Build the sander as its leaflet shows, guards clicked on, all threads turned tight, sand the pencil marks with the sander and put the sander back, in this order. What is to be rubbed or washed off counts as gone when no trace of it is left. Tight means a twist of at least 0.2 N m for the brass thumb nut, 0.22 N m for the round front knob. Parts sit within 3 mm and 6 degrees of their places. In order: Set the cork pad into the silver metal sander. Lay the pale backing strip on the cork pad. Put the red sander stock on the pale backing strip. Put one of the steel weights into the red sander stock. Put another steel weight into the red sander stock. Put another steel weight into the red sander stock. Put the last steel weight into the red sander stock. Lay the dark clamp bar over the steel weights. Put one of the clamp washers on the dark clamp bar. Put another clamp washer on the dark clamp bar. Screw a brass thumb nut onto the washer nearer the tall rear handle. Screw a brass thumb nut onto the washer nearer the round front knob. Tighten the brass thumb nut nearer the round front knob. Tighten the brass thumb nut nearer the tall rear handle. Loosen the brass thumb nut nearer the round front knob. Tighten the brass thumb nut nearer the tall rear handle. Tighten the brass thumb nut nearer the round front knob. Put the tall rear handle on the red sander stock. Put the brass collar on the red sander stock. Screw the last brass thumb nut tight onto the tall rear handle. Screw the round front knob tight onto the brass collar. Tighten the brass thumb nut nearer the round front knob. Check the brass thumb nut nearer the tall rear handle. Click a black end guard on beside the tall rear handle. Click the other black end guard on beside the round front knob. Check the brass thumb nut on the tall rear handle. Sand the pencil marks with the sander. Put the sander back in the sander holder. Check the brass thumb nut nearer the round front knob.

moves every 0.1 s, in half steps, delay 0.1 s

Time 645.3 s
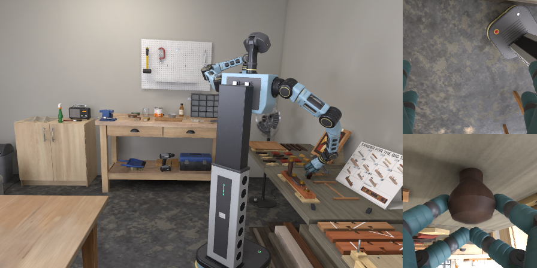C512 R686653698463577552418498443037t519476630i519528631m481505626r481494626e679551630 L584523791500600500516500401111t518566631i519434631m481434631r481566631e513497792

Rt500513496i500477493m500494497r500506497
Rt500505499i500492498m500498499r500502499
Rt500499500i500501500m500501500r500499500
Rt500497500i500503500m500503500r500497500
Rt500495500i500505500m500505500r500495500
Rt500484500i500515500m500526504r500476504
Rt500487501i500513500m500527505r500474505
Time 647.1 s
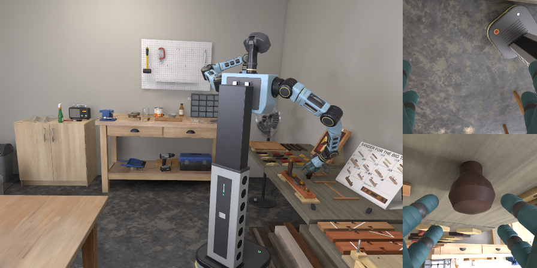C512 R686648698463577552418498443060t519462631i519538631m481538631r481462631e680547628 L584523791500600500516500401111t518566631i519434631m481434631r481566631e513497792

R496454516485466483500
R494464524476440471500
R498472525469422458500
R501478512468410446500
R507480494472406437500
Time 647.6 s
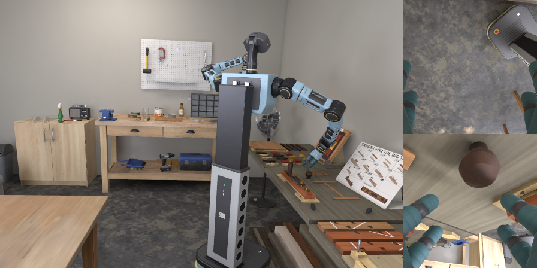C512 R685642701465590525445502417060t519462631i519538631m481538631r481462631e685541632 L584523791500600500516500401111t518566631i519434631m481434631r481566631e513497792

R507482478478406435500
R505484472483410438500
R503492472486426450500
R503500479490444461500
R501504487494466477500
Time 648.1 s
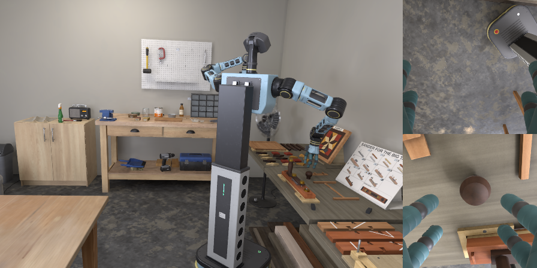C512 R687640696495600502499502400060t519462631i519538631m481538631r481462631e686538634 L584523791500600500516500401111t518566631i519434631m481434631r481566631e513497792

hold
hold
hold
hold
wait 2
R500500498
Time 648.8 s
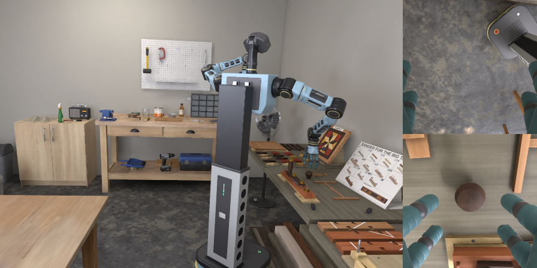C512 R687640695500600500507500400060t519462631i519538631m481538631r481462631e686538634 L584523791500600500516500401111t518566631i519434631m481434631r481566631e513497792

R500502498
hold
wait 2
R495520497
R493542498
R493558498
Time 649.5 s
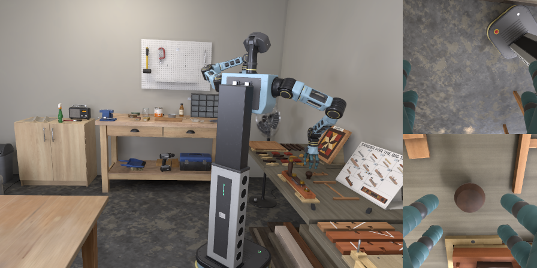C512 R687642695500600500507500400060t519462631i519538631m481538631r481462631e686540635 L584523791500600500516500401111t518566631i519434631m481434631r481566631e513497792

R496562499
R498558499500500498500
R498554499
R500536498
R498520499
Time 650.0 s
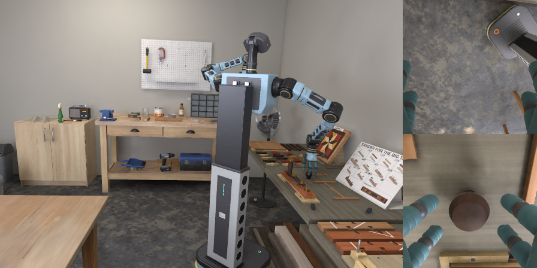C512 R687654695500600500507500400060t519462631i519538631m481538631r481462631e684546640 L584523791500600500516500401111t518566631i519434631m481434631r481566631e513497792

R498506499500500500500
hold
hold
hold
Rt500512500i500488500m500488500r500512500
hold
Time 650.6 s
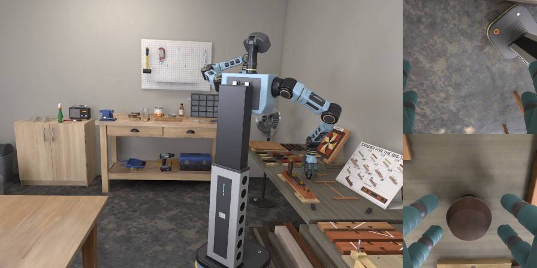C512 R687655695500600500507499400057t519464631i519537631m481537631r481463631e684547640 L584523791500600500516500401111t518566631i519434631m481434631r481566631e513497792

Rt500512500i500488499m500488500r500512500
Rt500512500i500487499m500488500r500512500
Rt500502500i500496499m500497500r500503500
Rt500507498i500489497m500489497r500510497
Rt500511496i500482494m500482494r500518494
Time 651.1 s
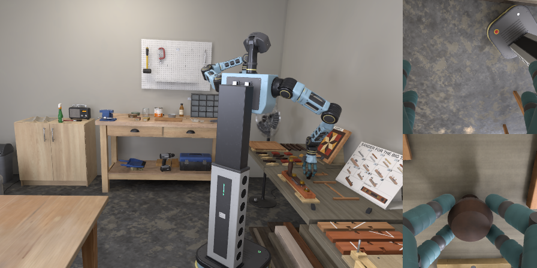C512 R687655695500600500507500400029t519477631i519522630m481523631r481477631e684547640 L584523791500600500516500401111t518566631i519434631m481434631r481566631e513497792

Rt500509497i500486496m500487496r500513496
Rt500508498i500487496m500487496r500512496
Rt499508498i500486496r500513496
Rm500488496
hold
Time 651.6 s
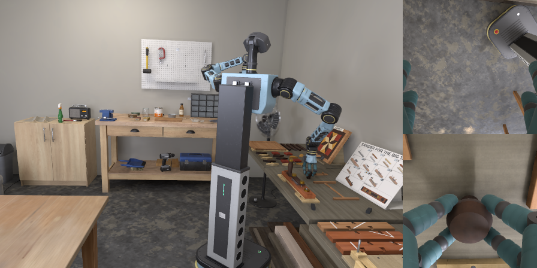C512 R687655695500600500507500400021t519481630i519519630m481518630r481481630e684547640 L584523791500600500516500401111t518566631i519434631m481434631r481566631e513497792

Ri500486495
hold
Ri500485494r500514495
R500492498
R500484498t500508497i500484494m500488495r500515494
R500472498r500516494
R498460500i500483493r500517494
R497444505
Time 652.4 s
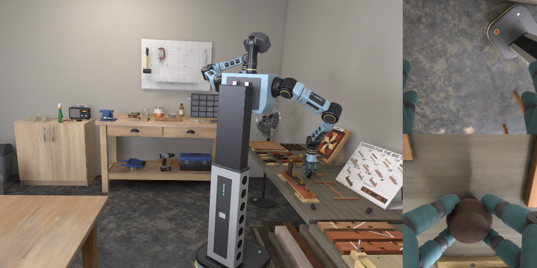C512 R687653695500600500507500400019t519483629i519519630m481516629r481481629e685545639 L584523791500600500516500401111t518566631i519434631m481434631r481566631e513497792

R497428511
R494402518t499508497i500482492m500488495r500518493
R491380523t499509497i500479492m500486495r500520492
R490360527i500479491m500486494r500521491e513446478
R489350530r500521492e512446483
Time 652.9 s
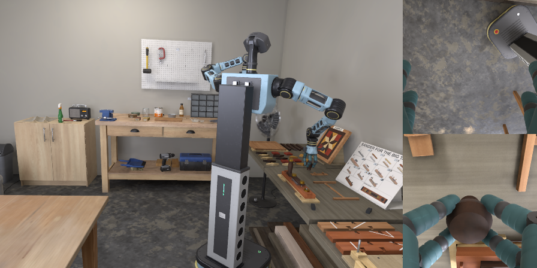C512 R686635698501600500506500400018t519483629i519518630m481515629r481481630e687537633 L584523791500600500516500401111t518566631i519434631m481434631r481566631e513497792

R489346532i500480492m500487495r500520493e511448487
R489346532r500520492e510452489
R489354530
R490366525
R491392521
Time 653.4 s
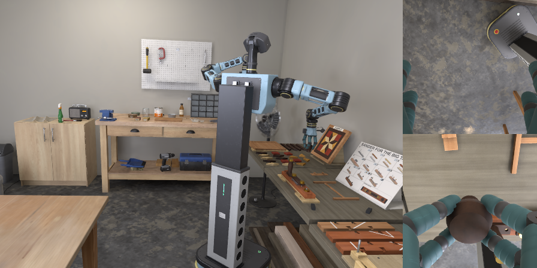C512 R684606704501600500506500400018t519484629i519518630m481514629r481481630e689527631 L584523791500600500516500401111t518566631i519434631m481434631r481566631e513497792

R493420514
R496450509
hold
R498490500
hold
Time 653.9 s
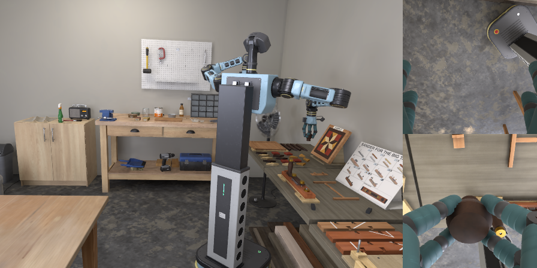C512 R684593707500600500507500400017t519485629i519518630m481513629r481481630e689525631 L584523791500600500516500401111t518566631i519434631m481434631r481566631e513497792

hold
B500500499
B497498492
B490496479
B483493464
Ri500479491m500489495 B477490450
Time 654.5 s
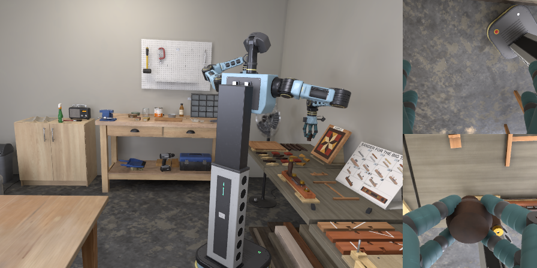C512 R684593701500600499503499400017t519485629i519518630m481513629r481481630e685525621 L588524790500600500512500401111t518566631i519434631m481434631r481566631e518497791

B472488439
B468487430
B466487426
B466487425
B467487428
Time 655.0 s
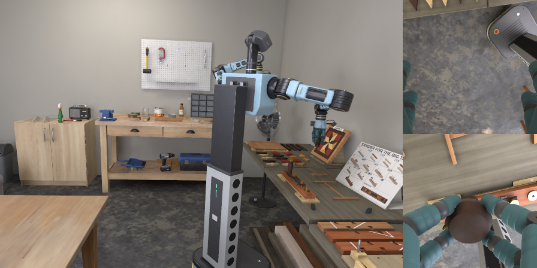C512 R680593655500600500479500402017t519485629i519518630m481513629r481481630e661525578 L607523764500600500488500401111t518566631i519434631m481434631r481566631e541497783

B470488434
Rm500490496 B474490443
B480492455
B486494470
B493497486
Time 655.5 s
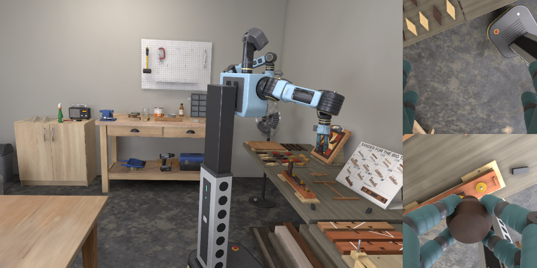C512 R667593619500600500459500409017t519485629i519518630m481514629r481481630e636525550 L619523740500600501468501405111t518566631i519434631m481434631r481566631e557497774

hold
hold
hold
hold
hold
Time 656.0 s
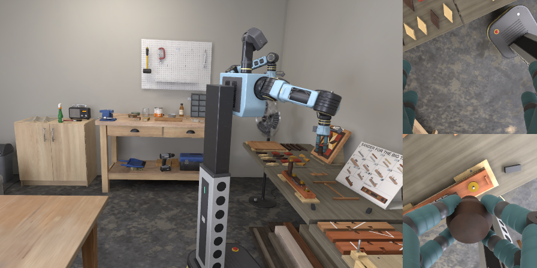C512 R667593618500600499458499409017t519485629i519518630m481514629r481481630e635525549 L620524740500600500466500406111t518566631i519434631m481434631r481566631e557497774

hold
hold
hold
hold
R498504500t500506498r500521491 L498504500
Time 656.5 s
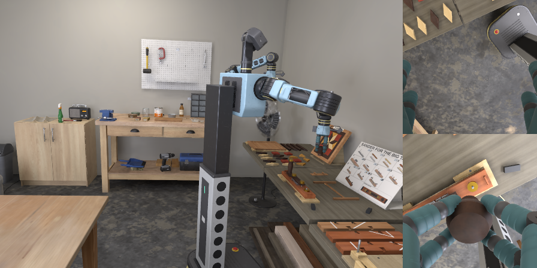C512 R666593617500600500458500409017t519485629i519518630m481514629r481481630e635525549 L619523740500600500466500406111t518566631i519434631m481434631r481566631e557497774

R498512499e500514502 L496512499e502514500
R496526499e500530502 L495526497e502528500
R498542499i500479490e500544502 L496542499e502544500
R498556500e502552501 L498556500e500552500
R498566500e502558501 L498566500e500560500
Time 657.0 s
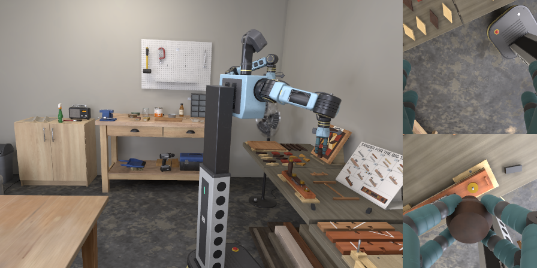C512 R666597617500600500458500409016t519485629i519518629m481514629r481481630e635531549 L619528739500600500466500406111t518566631i519434631m481434631r481566631e557503774

R498566500e502562501 L498568500e500562500
R498562499e500564502 L498564499e502562500
R498558499m500491497e500562500 L498558499e502560500
R498560499e500562502 L498560499e502560500
R498556499e500560502 L498556499e502560500
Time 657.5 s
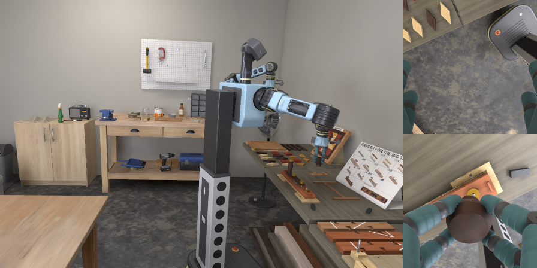C512 R666610617500600500458500409016t519485629i519518629m481514629r481481630e635543549 L619541740500600500466500406111t518566631i519434631m481434631r481566631e557515774

R498556500m500490496e502560501 L498558499e502560500
R498558500e502560501 L498558500e502560500
R498562500e502562501 L496562499e502562500
R498562499e500562502 L496562499e502562500
R498556499e500560502 L496558499e502560500
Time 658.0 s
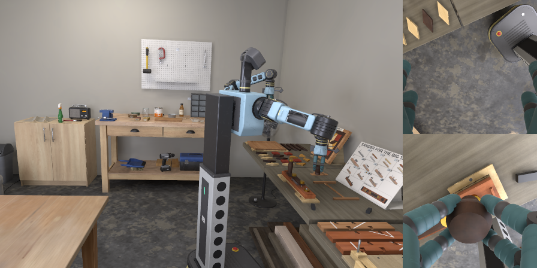C512 R666622618500600500458499409018t520484629i519518629m481515630r481481630e635555549 L619553740500600500466500406111t518566631i519434631m481434631r481566631e557527774

R498556499e500558502 L498556500e502558500
R498556500e500558502 L498556500e502556500
R498554500m501487495e500556502 L498554500e502554500
R498546500e500552502 L498546499e504550499
R498536499e500546500 L498536499e505544497
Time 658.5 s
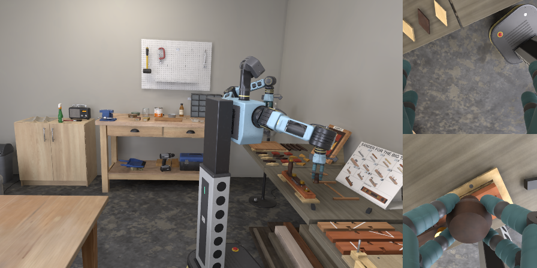C512 R666634618500600500458500409019t520482630i519518629m481517630r481481630e635566549 L619564740500600500466500406111t518566631i519434631m481434631r481566631e557538774

Re500532500 Le505530497
hold
hold
hold
hold
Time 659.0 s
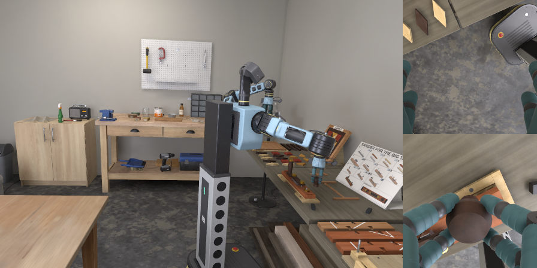C512 R666637617500600500458500409019t520482630i519518629m481517630r481481630e635570549 L619568739500600500466500406111t518566631i519434631m481434631r481566631e557542774

R496500501500480500500t498510496i501479491m501486494r501521490
R494500499500456500500
R489498499500426500500
R487496499500404500500i501479491m501485494r501521491
R485496499500388500500t498509497i501479491m501485494r501521491
R485496499500382500500i501479491m501485494r501521491
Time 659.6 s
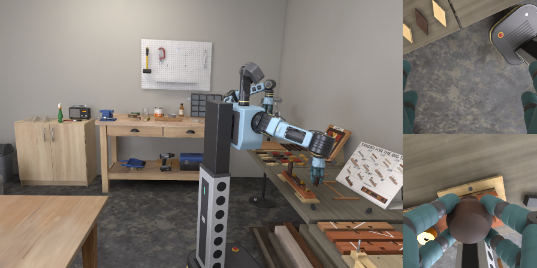C512 R665637617500600499497499400019t520483630i519518629m481517630r481482629e635569548 L619568740500600500466500406111t518566631i519434631m481434631r481566631e557542774

R485496498500378500500i501479491m501485494r501521491
R485496498500378500500i501479491m501485494r501521491
R485496498500378500500i501479491m502485494r501521491
R485496499500378502500i501479491m502485494r501521491
R485496499500376502500i502479491m502485494r502521491
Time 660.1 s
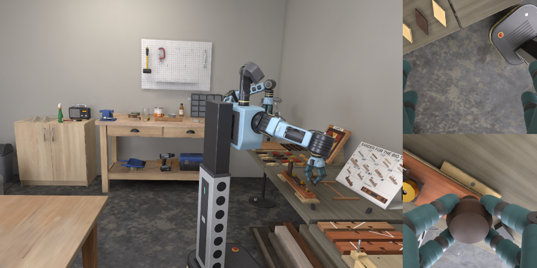C512 R662636617501600499571499430019t520482630i519518629m481517630r481482629e634569547 L619568740500600500466500406111t518566631i519434631m481434631r481566631e557542774

R485496499500376502500i502479491m502485494r502521491
R485496498500376500500i502479491m502485494r502521491e497490495
R485496498500378500500i502479491m502485494r502521491
R487496499500384500500i502479491m502485494r502521491
R487496499500392502500i502479491m502485494r502521491
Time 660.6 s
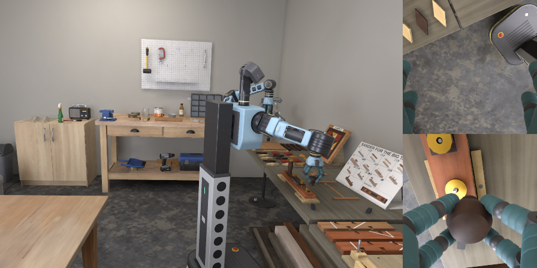C512 R660636617500600500600500507019t520482630i519518629m481517630r481482629e633568546 L619568740500600500466500406111t518566631i519434631m481434631r481566631e557542774

R490496500500414500500i502479491m502485494r502521491
R492496500500436500500i502479491m502485494r502521491
R494498499500462500500i502479491m502485494r502521491
Ri502479491m502485494r502521491
Ri502479491m502485494r502521491
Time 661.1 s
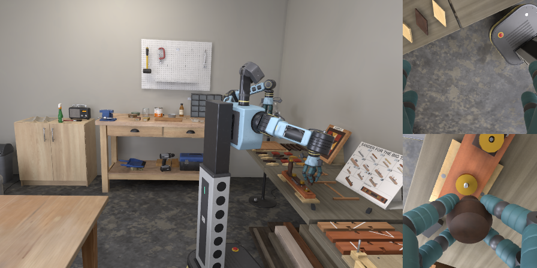C512 R658635617500600500584500554019t520482630i519518629m481517630r481482629e633567546 L619568740500600500466500406111t518566631i519434631m481434631r481566631e557542774

Ri502479491m502485494r502521491
Ri502479491m502485494r502521491
Ri502479491m502485494r502521491
R493504506i502479491m502485494r502521491
R483512515i502479491m502484494r502521491
R478522520i502479491m502484494r502521491
R480526517502498500500i502479491m503484494r502521491
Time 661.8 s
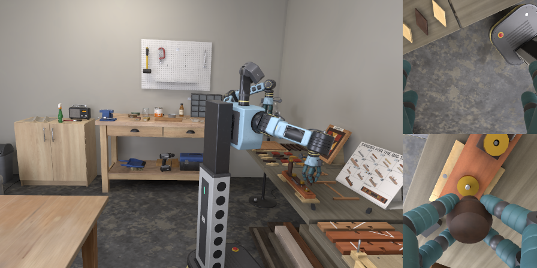C512 R657636618500600500583500556019t520482630i519518629m481517630r481482629e634568547 L619568739500600500466500406111t518566631i519434631m481434631r481566631e557542774

R488522509i502479491m503484494r502521491
R493514504i502479491m503484494r502521491
Ri503479491m503484494r503521491
Ri503479491m503484494r503521491
Ri503479491m503484494r503521491
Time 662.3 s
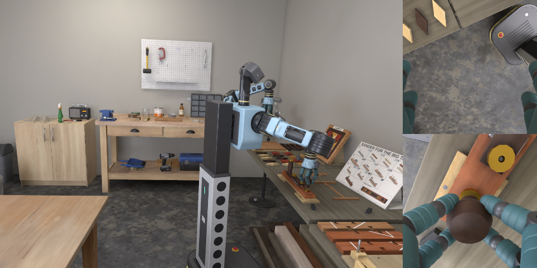C512 R655640620500600501583500556019t520482630i519518629m481517630r481482629e634570548 L619568739500600500466500406111t518566631i519434631m481434631r481566631e557542774

Ri503479491m503484494r503521491
Ri503479491m503484494r503521491
R498502499i503479491m503484494r503521491
R498506499i503479491m503484494r503521491
R498510499i503479491m503484494r503521491
R498510500i503479491m503484494r503521491
R498510500i503479491m503484494r503521491
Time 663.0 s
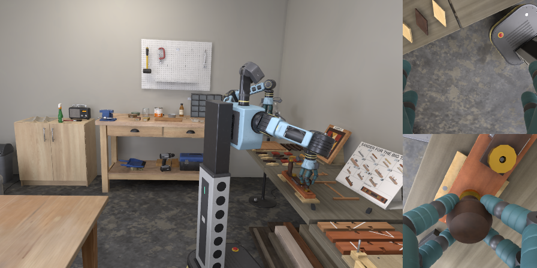C512 R655641620500600501583500556019t520482630i519518629m481517630r481482629e634570548 L619568740500600500466500406111t518566631i519434631m481434631r481566631e557542774

R498510500i503479491m503484494r503521491
R498510499i503479491m503484494r503521491
R498498499i503479491m503484494r503521491
Ri503479491m503484494r503520491
Ri503479491m503484493r503520491
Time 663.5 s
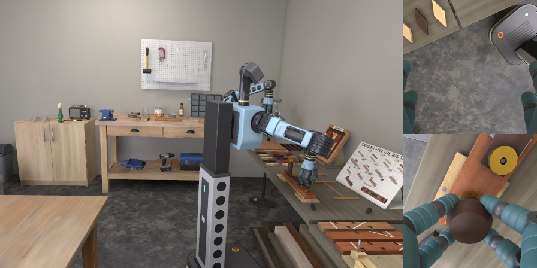C512 R655642620500600501583500556019t520482630i519518629m481517630r481482629e634570548 L619568740500600500466500406111t518566631i519434631m481434631r481566631e557542774

Ri503479491m503484493r503521491
Ri503479491m503484493r503521491
Ri503479491m504484493r503521491
R498500500498502500500i503479491m504484493r503521491
R500504500i503479491m504484493r503521491
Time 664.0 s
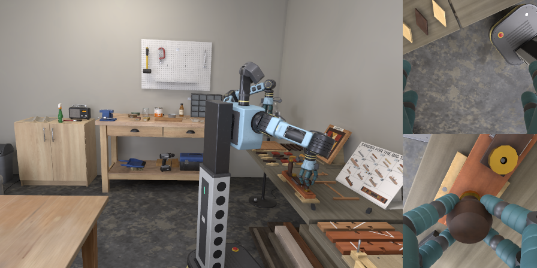C512 R655642620500600500583500556019t520482630i519518629m481517630r481482629e634570548 L619568740500600500466500406111t518566631i519434631m481434631r481566631e557542774

R500508498i503479491m504484493r503520491
R500512498i504480491m504484493r504520491
R498498499i504480491m504484493r504520491
Ri504480491m504484494r504520491
Ri504480491m504484494r504520491
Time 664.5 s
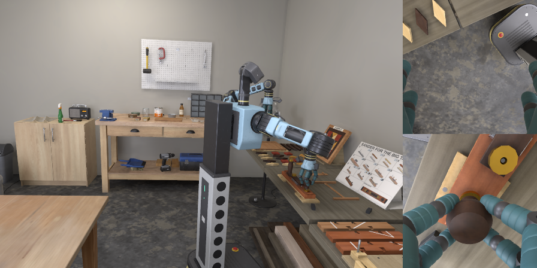C512 R655642620500600500583500556019t520482630i519518629m481517630r481482629e635570548 L619568740500600500466500406111t518566631i519434631m481434631r481566631e557542774

Rt497510496i504480491m504484494r504520491
Ri504480491m504484493r504520491
Ri504480491m504484493r504520491
Ri504480491m504484493r504520491
R500500500500500498500i504480491m504484493r504520491
Ri504480491m504484493r504520491
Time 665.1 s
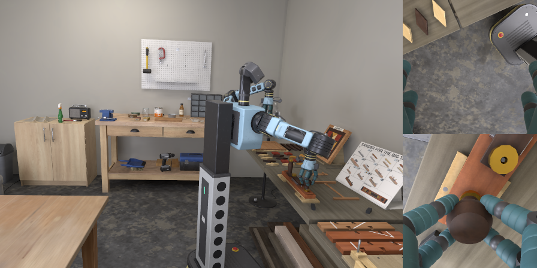C512 R655642620500600500583500556019t519482630i519518629m481517630r481482629e635570548 L619568740500600500466500406111t518566631i519434631m481434631r481566631e557542774

Ri504480491m504484493r504520491
R498502500i504480491m504484493r504520491
R496502501i504480491m504484493r504520491
Ri504480491m504484493r504520491
R496500499i504480491m504484493r504520491
